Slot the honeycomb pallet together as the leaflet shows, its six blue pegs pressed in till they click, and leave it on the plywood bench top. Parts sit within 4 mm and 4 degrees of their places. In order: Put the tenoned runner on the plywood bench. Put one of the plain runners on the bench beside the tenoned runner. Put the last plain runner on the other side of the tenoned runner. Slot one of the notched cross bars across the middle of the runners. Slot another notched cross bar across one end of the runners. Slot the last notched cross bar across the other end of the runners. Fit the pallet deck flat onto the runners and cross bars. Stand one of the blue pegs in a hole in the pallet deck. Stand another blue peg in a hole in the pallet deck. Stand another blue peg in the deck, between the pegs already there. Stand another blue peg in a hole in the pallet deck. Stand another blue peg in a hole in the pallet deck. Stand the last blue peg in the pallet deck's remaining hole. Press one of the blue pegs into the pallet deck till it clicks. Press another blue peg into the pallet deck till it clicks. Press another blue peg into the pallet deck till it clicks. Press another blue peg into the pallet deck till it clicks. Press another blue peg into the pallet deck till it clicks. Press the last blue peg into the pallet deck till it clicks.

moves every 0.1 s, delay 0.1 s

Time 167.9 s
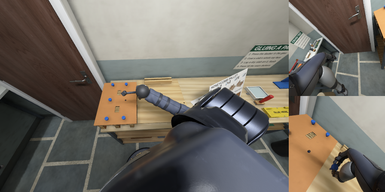C555 R486648354501600500483500599017t515531624i524563625m506562625r490542556l478542551e561623304 L367616235500600500561500421096t515512623i521394624m504394625r487393622l472396602e397532145 E462555

R454502505500487501500
R460503504500488501500
R468505503500491501500
R479506502500494501500
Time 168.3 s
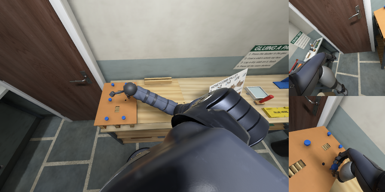C555 R467649356500600500465500594017t515531624i524563625m506562625r490542556l478542551e549622310 L367616235500600500561500421096t515512623i521394624m504394625r487393622l472396602e397532145 E462555

R490506501
R497505500501499500500
R500503500
R500501500
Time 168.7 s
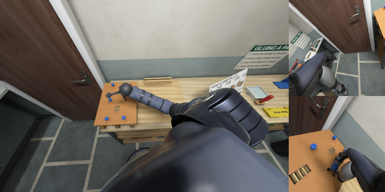C555 R462651356501600501461500592017t515531624i524563625m506562625r490542556l478542551e547622310 L367616235500600500561500421096t515512623i521394624m504394625r487393622l472396602e397532145 E462555

hold
hold
R500506501t502520493i498490497m500490495r499501500
R500512501t503522493i498489497m500489495
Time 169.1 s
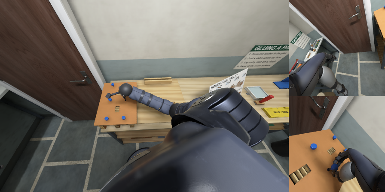C555 R462653357500600501461500592017t515531624i524563625m506562625r490543556l478542551e547622310 L367616235500600500561500421096t515512623i521394624m504394625r487393622l472396602e397532145 E462555

R500514501
R501513501t502522492
R501512500
R500511499
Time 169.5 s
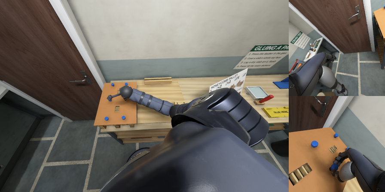C555 R462658357500600501461499592017t516531624i524563625m506562625r490543556l478542551e548623308 L367616235500600500561500421096t515512623i521394624m504394625r487393622l472396602e397532145 E462555

R500509499
R501510500
hold
hold
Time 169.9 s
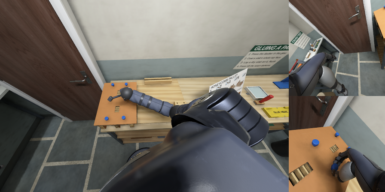C555 R462660357500600501461499592016t515531624i524563625m506562625r490543556l478542551e548623308 L367616235500600500561500421096t515512623i521394624m504394625r487393622l472396602e397532145 E462555

R501504499
hold
Rt501516495i499491497m499491496
Rt500506499i500497499m500497499
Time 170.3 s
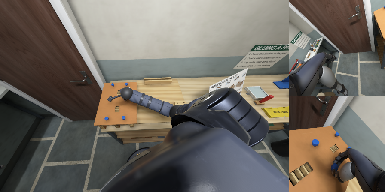C555 R462660357500600501461499592017t515531624i524563625m506562625r490543556l478542551e548623308 L367616235500600500561500421096t515512623i521394624m504394625r487393622l472396602e397532145 E462555

Rt500499500i500501500m500501500
R501504500t500498500i500502500m500502500
Rt500497500i499503500m500503500
Rt500496500i500504500m500504500
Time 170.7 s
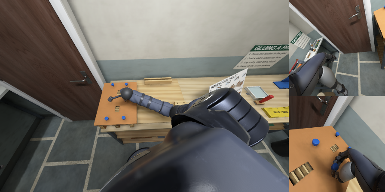C555 R462661357500600501461500592022t515528624i524566625m506565625r490543556l478542551e548623307 L367616235500600500561500421096t515512623i521394624m504394625r487393622l472396602e397532145 E462555

Rt500492500i500508500m500508500r500498503l500498504
Rt500494500i500506500r500499503l500499503
Rr500498507l501498505
Rr500500504l501500503
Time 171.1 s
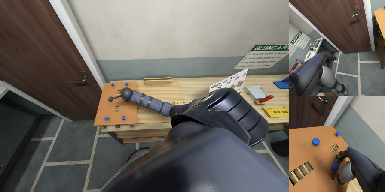C555 R462661357500600501461500592036t515521624i524573625m506572625r490541560l478540554e548624307 L367616235500600500561500421096t515512623i521394624m504394625r487393622l472396602e397532145 E462555

R500498500r500500504l500500503
R500490500r500500502l500500502
R500481500r500500502
R500474500502498501500r500500502l501500501
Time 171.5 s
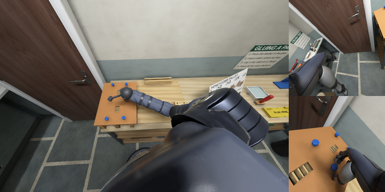C555 R462657357500600501461499592037t515521624i524573625m506573625r490541564l478540558e547623308 L367616235500600500561500421096t515512623i521394624m504394625r487393622l472396602e397532145 E462555

R500473500504497502500l501500501
R501483499507495504500r500499501
R501494499510493506500l500499501e520499499
R500499498511493506500e522499497
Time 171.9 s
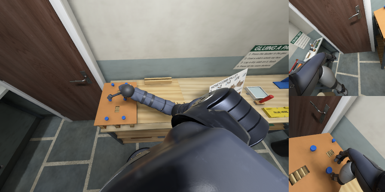C555 R462649357494599511455487588037t515521624i524573625m506573625r490540566l479540559e553622309 L367616235500600500561500421096t515512623i521394624m504394625r487393622l472396602e397532145 E462555

R500500498510493506500
R500501499508494505500
R500501500506496503500
R500500500504498502500
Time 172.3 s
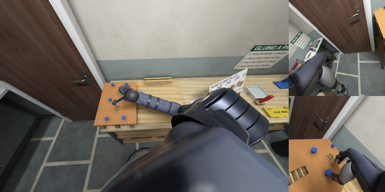C555 R462649357486596523449473581037t515521624i524573625m506573625r490540566l478539559e559622307 L367616235500600500561500421096t515512623i521394624m504394625r487393622l472396602e397532145 E462555

R500500499502499501500
R500500500501499501500
hold
hold
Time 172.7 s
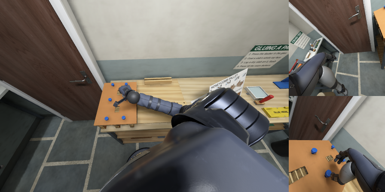C555 R462649357484596525448471580037t515521624i524573625m506573625r490540566l478539559e560622307 L367616235500600500561500421096t515512623i521394624m504394625r487393622l472396602e397532145 E462555

hold
Rt518480500i498490501m498487501r500497493l501499495
Rt520470499i497478493m499479491
Rt521473497i498478493m499479490
Rt520482494i499479491m500481488r500500498
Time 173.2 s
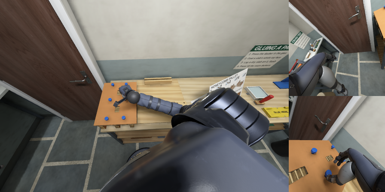C555 R462649357484596525448471580043t532498624i521557622m505556621r490538560l479538555e560622307 L367616235500600500561500421096t515512623i521394624m504394625r487393622l472396602e397532145 E462555

Rt521492493i498481488m501483486
Rt522497492i498485489m500484485
Rt522501491i499491491m501486484
Rt521502491i500496493m501490484
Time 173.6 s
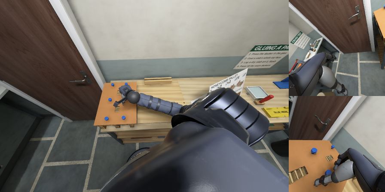C555 R462649357484596525448471580032t559487616i519534609m505534603r490538559l479538554e560622307 L367616235500600500561500421096t515512623i521394624m504394625r487393622l472396602e397532145 E462555

Rt519503490i500497494m500494487
Rt519505488i499498494m500498490
Rt520506486i499498494m500501492
Rt519506484i500499494m500502493
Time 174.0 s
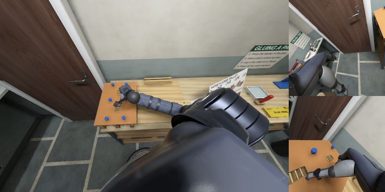C555 R462649357484596525448471580022t585491601i519530600m506527586r490538559l479538554e560622307 L367616235500600500561500421096t515512623i521394624m504394625r487393622l472396602e397532145 E462555

R501501500t517507483i500499494m500502494
R501505500t516509481i500500494m500502494
R500509500t514509480i500500494m500503494
R500510500t512509480i500500494m500503494
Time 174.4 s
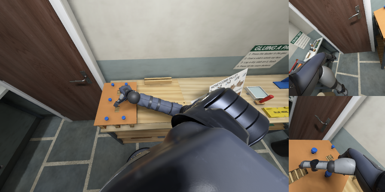C555 R462651357484596525448471580012t610503575i519529591m506530576r490538559l479538554e560622306 L367616235500600500561500421096t515512623i521394624m504394625r487393622l472396602e397532145 E462555

R500510500t509509481i500500494m500504495
R500510499t508509481i500501494m500504495
R500509499t506510480i500501494m500504495
R500509500t504507485i500502494m500504495
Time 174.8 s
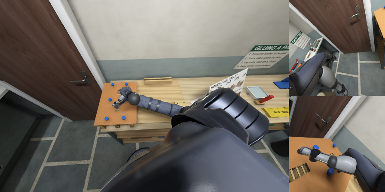C555 R462655357484596524448471580004t621513553i519530584m506535570r490538559l479538554e561623304 L367616235500600500561500421096t515512623i521394624m504394625r487393622l472396602e397532145 E462555

R500510500i500502494m500504495
R500510500i501502494m500503496
R500510500i501503494m500502498
R501508500i501503495
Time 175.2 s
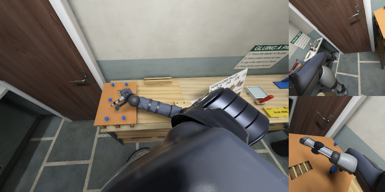C555 R462659357484596525448471580002t623519541i519532576m506540564r490538559l479538554e560623303 L367616235500600500561500421096t515512623i521394624m504394625r487393622l472396602e397532145 E462555

R501505500i500503495
R500503500i500503495
Ri500504495
Ri501504495
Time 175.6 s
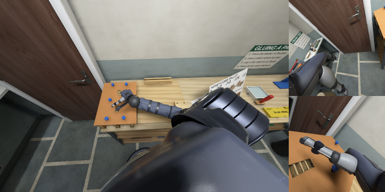C555 R462661357484596525448471580005t623519541i520537569m506540564r490538559l479538554e560624302 L367616235500600500561500421096t515512623i521394624m504394625r487393622l472396602e397532145 E462555

Ri501504496
hold
hold
R500508500
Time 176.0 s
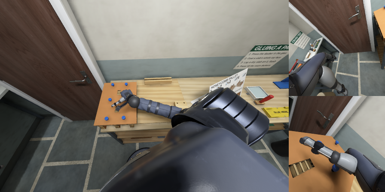C555 R462661357484596525448471580007t623519541i521541564m506540564r490538559l479538554e560624302 L367616235500600500561500421096t515512623i521394624m504394625r487393622l472396602e397532145 E462555

R500515500
R500517500
R500515500
R501514499
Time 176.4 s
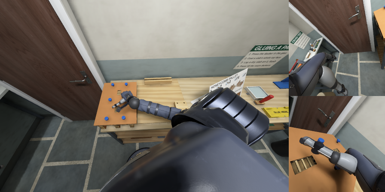C555 R461667357484596525448471580007t623519541i521541564m506540563r490538559l479538554e559625301 L367616235500600500561500421096t515512623i521394624m504394625r487393622l472396602e397532145 E462555

R502518497m500500501e500501497
R502520497499500499500m500499503
R501522496m499498504
Rm499497503
